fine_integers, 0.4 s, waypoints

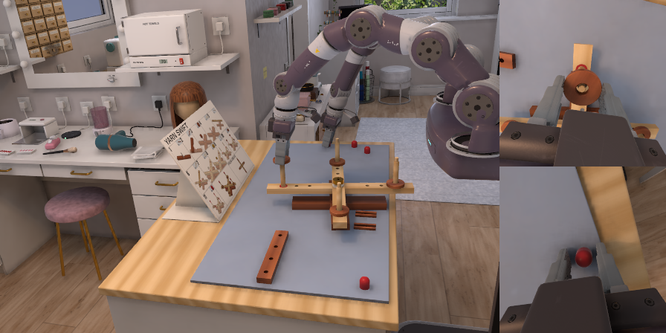R 486 -482 28, 24 -5 -97, -17 -98 1, 37. L 558 30 176, 13 0 -99, 0 -100 0, 50. Base. Camera 269 1273 703, 28 -88 -40, -96 -27 -8
48622,-48228,2789,30776,-2696,3887,3740,55820,3004,17559,-31317,-21,-2063,4985,0,0,0

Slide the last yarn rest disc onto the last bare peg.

48624,-48271,2531,30757,-2702,3920,3740,55802,3011,13013,-31321,-22,-2095,3982,5,8,6
